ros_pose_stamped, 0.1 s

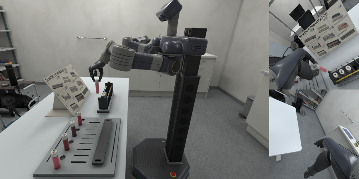R 222 -671 265, 0 0 -100, 76 -64 0, 96, tips 15 -12 123, 21 106 124, 4 106 125, -13 107 122, -28 104 102. L 506 76 246, 0 0 -100, -100 -1 0, 9, tips 15 -28 124, 16 -60 126, 7 -45 63, -10 -42 56, -22 -42 51. Base. Camera 288 955 550, -3 -92 -38, -100 2 4
right_pose: {position: {x: 0.2220, y: -0.6714, z: 0.2649}, orientation: {x: 0.907, y: 0.422, z: 0.001, w: 0.001}}
right_gripper: {position: 0.0960}
right_thumb: {thumb_x: 0.0150, thumb_y: -0.0120, thumb_z: 0.1231}
right_index: {index_x: 0.0211, index_y: 0.1057, index_z: 0.1242}
right_middle: {middle_x: 0.0040, middle_y: 0.1063, middle_z: 0.1253}
right_ring: {ring_x: -0.0125, ring_y: 0.1067, ring_z: 0.1216}
right_little: {little_x: -0.0281, little_y: 0.1044, little_z: 0.1022}
left_pose: {position: {x: 0.5064, y: 0.0758, z: 0.2461}, orientation: {x: -0.710, y: 0.704, z: -0.001, w: 0.002}}
left_gripper: {position: 0.0095}
left_thumb: {thumb_x: 0.0152, thumb_y: -0.0281, thumb_z: 0.1243}
left_index: {index_x: 0.0156, index_y: -0.0600, index_z: 0.1258}
left_middle: {middle_x: 0.0066, middle_y: -0.0452, middle_z: 0.0628}
left_ring: {ring_x: -0.0104, ring_y: -0.0423, ring_z: 0.0561}
left_little: {little_x: -0.0220, little_y: -0.0415, little_z: 0.0511}
base: {forward: 0.0000, left: 0.0000, turn_left: 0.000}

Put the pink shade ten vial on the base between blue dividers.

right_pose: {position: {x: 0.2221, y: -0.6716, z: 0.2651}, orientation: {x: 0.907, y: 0.422, z: 0.001, w: 0.000}}
right_thumb: {thumb_x: 0.0149, thumb_y: -0.0120, thumb_z: 0.1231}
left_pose: {position: {x: 0.4946, y: 0.0265, z: 0.2375}, orientation: {x: -0.710, y: 0.704, z: 0.000, w: -0.004}}
left_gripper: {position: 0.0000}
left_thumb: {thumb_x: 0.0162, thumb_y: -0.0384, thumb_z: 0.1221}
left_index: {index_x: 0.0172, index_y: -0.0493, index_z: 0.1226}
left_middle: {middle_x: 0.0066, middle_y: -0.0452, middle_z: 0.0627}
left_ring: {ring_x: -0.0106, ring_y: -0.0426, ring_z: 0.0558}
left_little: {little_x: -0.0213, little_y: -0.0406, little_z: 0.0517}
base: {forward: -0.0001, left: 0.0001, turn_left: 0.000}
